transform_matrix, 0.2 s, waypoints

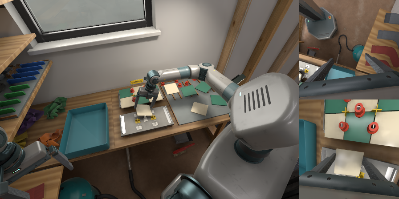R 652 -80 77, 16 30 -94, -45 -83 -34, 107. L 435 479 315, 0 0 -100, 0 100 0, 128. Base. Camera 88 289 817, 56 -43 -70, -65 -75 -6
right matrix: 0.881 -0.446 0.157 0.652 -0.472 -0.829 0.300 -0.080 -0.004 -0.338 -0.941 0.077; gripper: 0.107
left matrix: -1.000 0.003 -0.003 0.435 0.003 1.000 0.000 0.479 0.003 0.000 -1.000 0.315; gripper: 0.128
base: 0.000 0.000 0.000

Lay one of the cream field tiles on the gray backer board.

right matrix: 0.881 -0.457 0.121 0.652 -0.473 -0.850 0.233 -0.080 -0.003 -0.263 -0.965 0.067; gripper: 0.097
left matrix: -1.000 -0.001 -0.001 0.435 -0.001 1.000 -0.001 0.479 0.001 -0.001 -1.000 0.316
